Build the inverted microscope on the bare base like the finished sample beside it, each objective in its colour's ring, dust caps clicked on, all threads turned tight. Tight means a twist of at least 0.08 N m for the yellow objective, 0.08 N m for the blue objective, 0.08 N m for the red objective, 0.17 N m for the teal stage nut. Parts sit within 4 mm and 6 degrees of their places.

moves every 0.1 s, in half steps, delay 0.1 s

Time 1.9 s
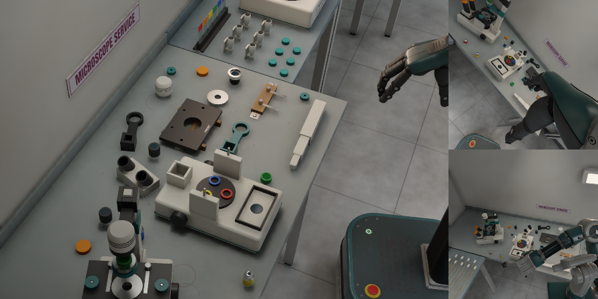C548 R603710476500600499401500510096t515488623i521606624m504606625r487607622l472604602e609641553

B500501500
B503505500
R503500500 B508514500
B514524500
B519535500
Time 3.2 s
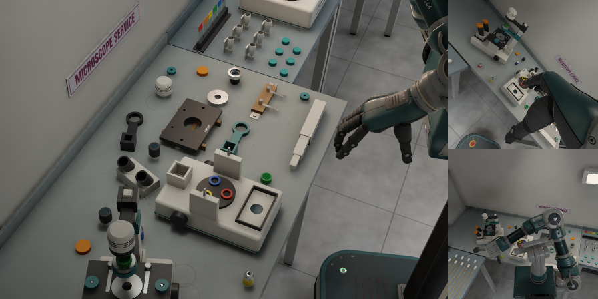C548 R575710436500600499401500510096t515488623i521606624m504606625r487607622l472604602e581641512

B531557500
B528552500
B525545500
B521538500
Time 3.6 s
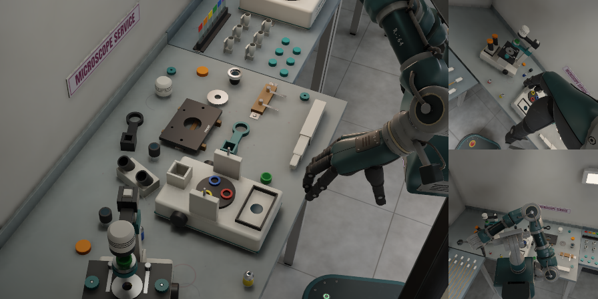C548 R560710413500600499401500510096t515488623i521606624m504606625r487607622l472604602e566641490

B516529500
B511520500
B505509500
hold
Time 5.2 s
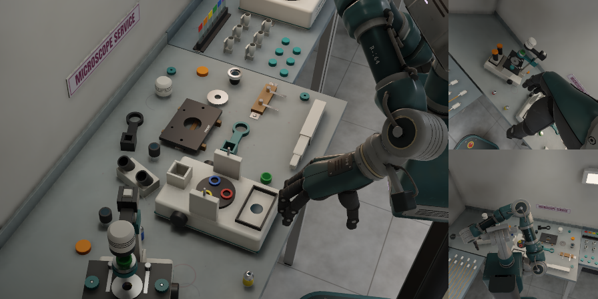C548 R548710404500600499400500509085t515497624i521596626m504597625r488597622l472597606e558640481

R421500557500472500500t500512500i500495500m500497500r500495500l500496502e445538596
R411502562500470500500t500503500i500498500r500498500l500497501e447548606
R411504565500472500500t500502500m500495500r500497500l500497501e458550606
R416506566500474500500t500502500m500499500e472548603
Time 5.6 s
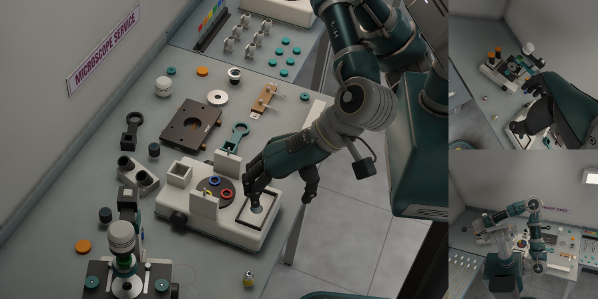C548 R532710415500600499400500492068t515508625i521590626m504592625r488590622l472591609e549646500

R417508568500474500500t501518499i500492500m500496500e479552601
R417514570501476501500t500499500i500499500m500498500e486556597
R419520572500478503500i500499500e491558591
R423524573499480501500e497558585
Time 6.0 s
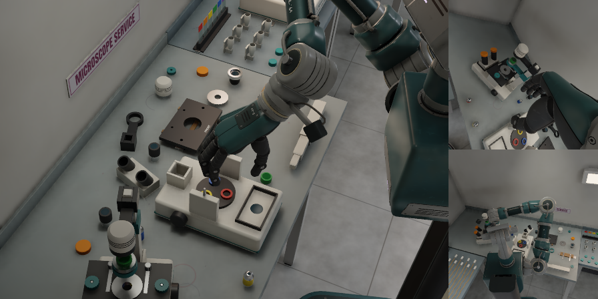C548 R514712430501600499403500474056t516516624i521586626m504588625r488588622l472590609e545656520

R426528573500480500500
R430532574500482500500
R434538573500482500500
R437542573500482500500
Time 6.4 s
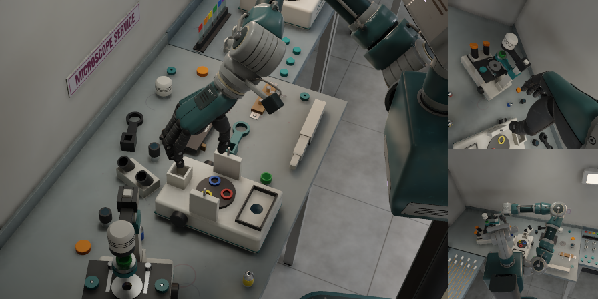C548 R498718446500600499408500461066t515506625i521587626m504588625r488588622l472590609e545668536

R438544571501482501500
R443550570501484501500e513550545
R447554568500484500500e514548541
R452558565499484501500
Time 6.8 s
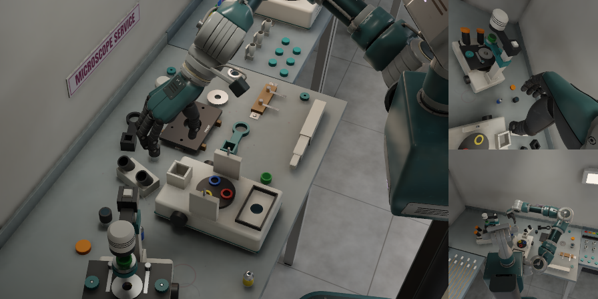C548 R485727462500600500414500450066t515506625i521587626m504588625r488588622l472590609e547680547

R455562565499484501500
R459566561501484501500
R462570558501484501500
R466574553500484500500
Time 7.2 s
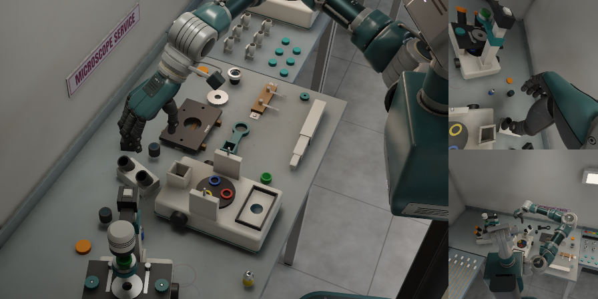C548 R476740476500600499420500440066t515506625i521587626m504588625r488588622l472590609e549691554

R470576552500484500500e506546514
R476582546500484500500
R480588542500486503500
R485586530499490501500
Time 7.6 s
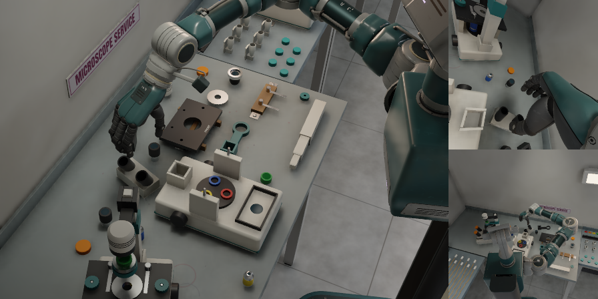C548 R469756487500600500427500432066t515506625i521587626m504588625r488588622l472590609e549700556

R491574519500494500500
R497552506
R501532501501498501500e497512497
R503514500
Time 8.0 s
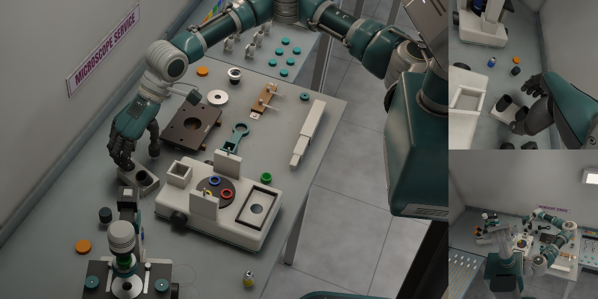C548 R467772492500600500431500428066t515506625i521587626m504588625r488588622l472590609e549709556

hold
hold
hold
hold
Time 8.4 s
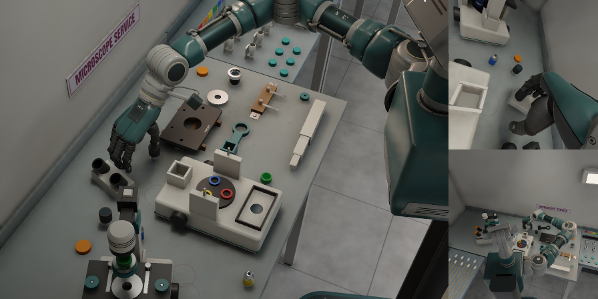C548 R467774492500600500431500427066t515506625i521587626m504588625r488588622l472590609e549710556

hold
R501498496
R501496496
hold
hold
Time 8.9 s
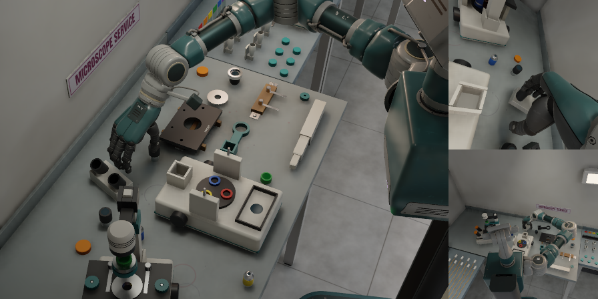C548 R467774492500600500431500427066t515506625i521587626m504588625r488588622l472590609e549709556

hold
R503488497
R500474497
R486452495
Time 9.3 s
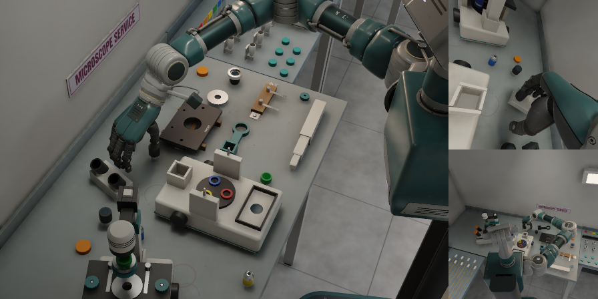C548 R467772492500600500431500428066t515506625i521587626m504588625r488588622l472590609e549709556

R471444492
R450458486500502500500
R437488485
R444526486e460516454
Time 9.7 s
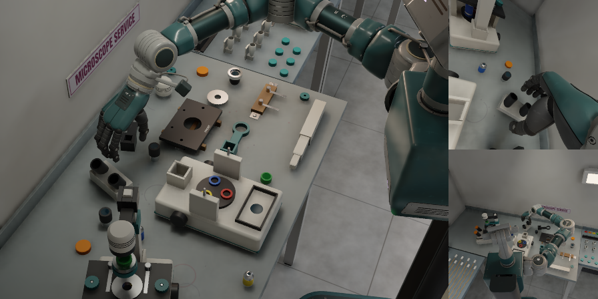C548 R459763490500600500430500428066t515506625i521587626m504588625r488588622l472590609e546706553

R460550490
R480550495
R494536497
R501516499
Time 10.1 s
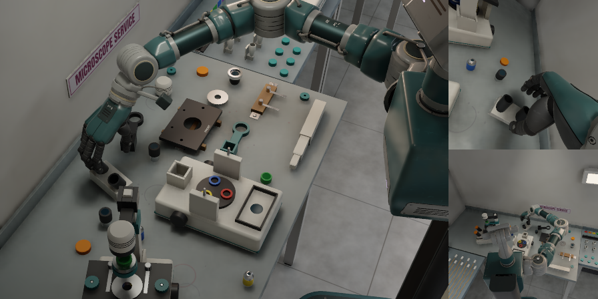C548 R452772489500600500430500428066t515506625i521587626m504588625r488588622l472590609e539711545

hold
hold
hold
R497504500
R494512503
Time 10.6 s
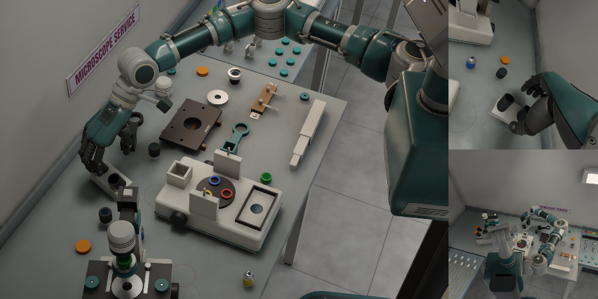C548 R452773489500600500430500428066t515506625i521587626m504588625r488588622l472590609e539712545

R492526506
R490538507
R494548503
R499552499
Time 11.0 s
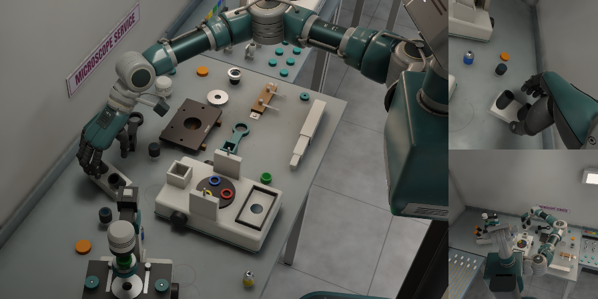C548 R450778491500600500430500428066t515506625i521587626m504588625r488588622l472590609e538715544

R501546499e498522490
R501540499t500502500i500499500m500497500r500497500l500497500
R501528499t500504500i500497500m500495500r500495500l500495500
R503520497t500504500m500495500r500495500l500495500
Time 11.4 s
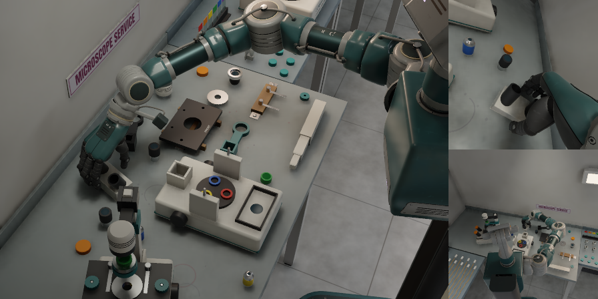C548 R449788491500600500430500428066t515507625i521587626m504587625r488588622l473588609e538720542

Rt500504500i500497500m500496500r500496500
Rt500503500i500497500
Ri500499500
Rt500509499i500496499m500497499r500495500l500496500
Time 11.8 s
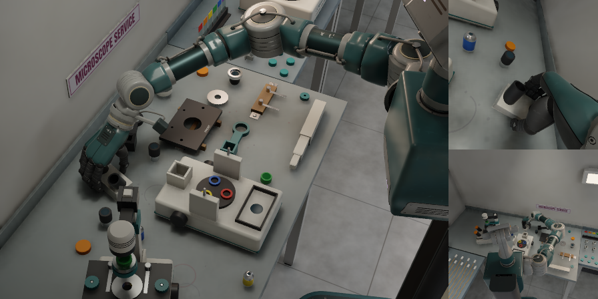C548 R449791491500600500430500428055t515512625i521583626m504581625r488582622l472584609e537722541

Rt500504500i500496500m500495500l500495500
Rt500499500i500495500m500495500r500495500l500495500
Ri500495500m500499500r500499500l500495500
Ri500495500m500501500l500495500
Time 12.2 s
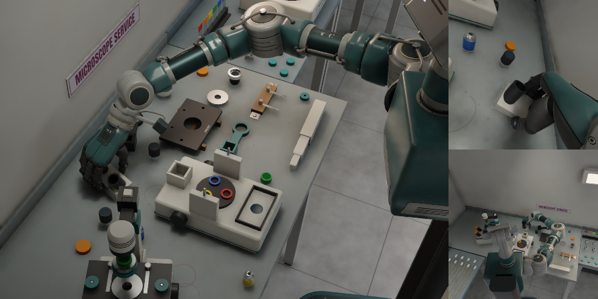C548 R449791491500600500430500428049t515514624i521578626m504577625r488577622l472578609e538722541

Ri500498500r500501500l500495500
Rt500511499i500496499m500497499r500498500l500498500
Rt501521497i500491498m500494499
Rt502527494i500487497m500492498r500496499l500501500
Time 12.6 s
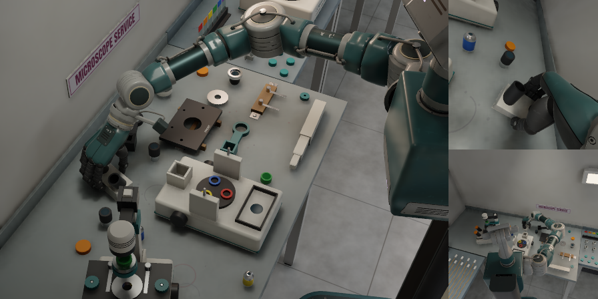C548 R449791491500600500430500428047t515515624i521576625m504577625r488577622l472573609e537722541

Rt502525495i500486498m500493499r500496499
Rt501526494i499484497m500492498l500499500
hold
hold
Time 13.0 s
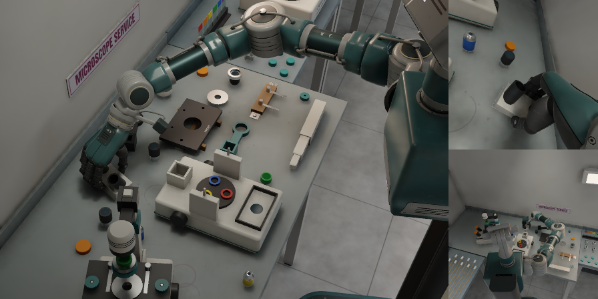C548 R449791491500600500430500428045t516516624i521576625m504576625r487576621l472573609e538722541

R503488497m500492499
R504474498
R507448496501496501500
R514426494501488501500
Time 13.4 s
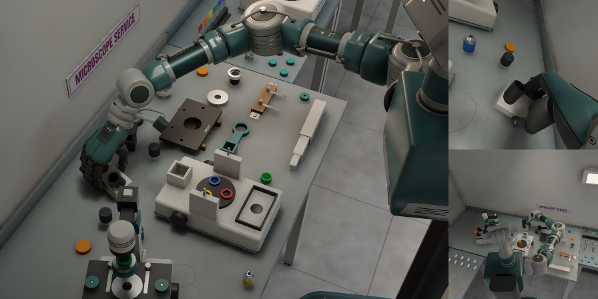C548 R450788491500600500431500428044t516516624i520576625m504576625r487576621l472573609e538721542

R529406486500474500500e509462517
R545398482500460500500e510464518
R559398478500452500500e510468518
R571406477500450500500e512468519
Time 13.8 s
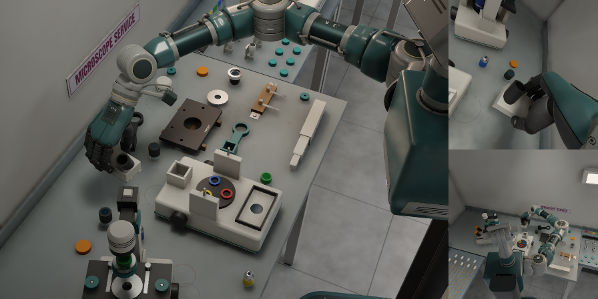C548 R456770488499600501447500415044t516516624i520576625m504576625r487576621l472573609e540713546

R580412474500450500500e513468521
R587416472501450499500e516470518
R594422470500452497500e513474515
R598430472500454497500e513482515
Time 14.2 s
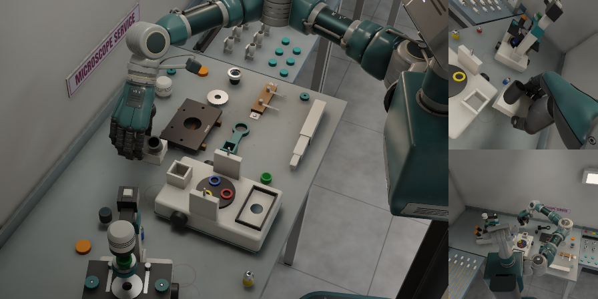C548 R472753483499600501479501402044t516516624i520576625m504576625r487576621l472573609e543707550

R602438470500454497500e517482516
R607446469501452499500t499526494m501492498e513484512
R611458467501452499500e512490511
R612466466499450499500e507490507
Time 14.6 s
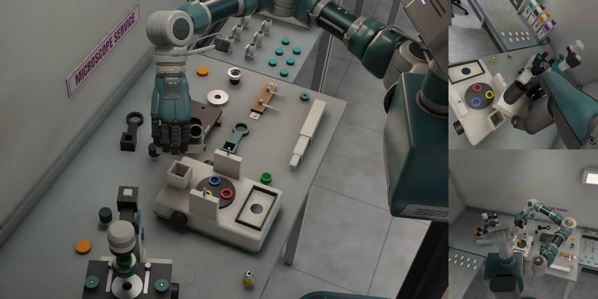C548 R492741477499600501511501401044t515516624i520576625m504576625r487576621l472573609e546703554

R611488467500448497500
R607502469500448497500
R599522467500448497500
R590534469500448497500e485518486
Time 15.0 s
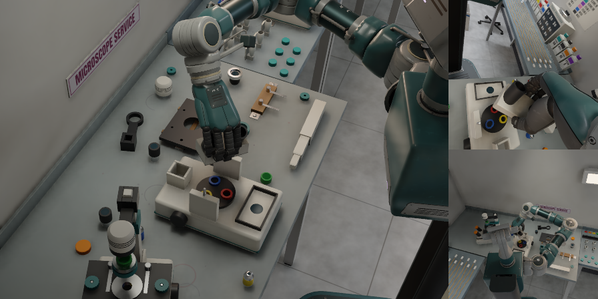C548 R514740471499600501545501411044t515516624i520575625m504576625r487576621l472573609e548702555

R577552471500448497500e481526482
R566564474500450497500e477530478
R553578476500450497500e474542470
R542580479500450500500e474544467
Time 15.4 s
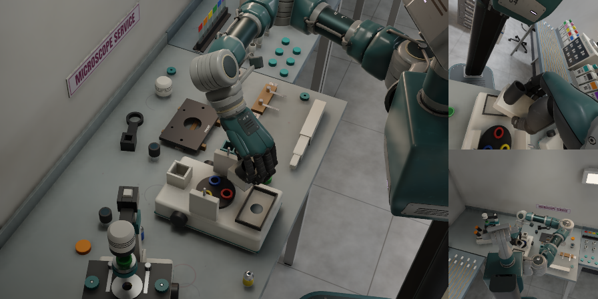C548 R528751465500600501574501433044t515516624i520575625m504576625r487576621l472573609e544707551

R529578484499456499500e476542467
R521570487499466499500e482536472
R511552491500478500500
R505532494500488500500
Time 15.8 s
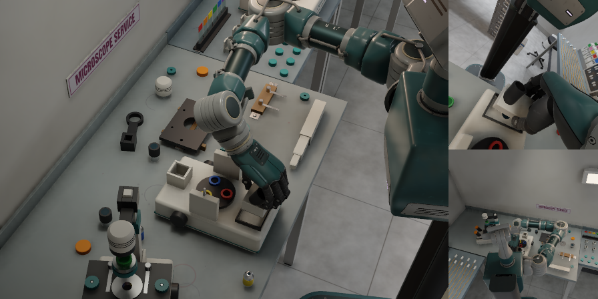C548 R534767462500600500590500456044t515516624i520575625m504576625r487576621l472573609e539716545

R503514497500494500500
hold
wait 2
R497496500501502501500
R493498502
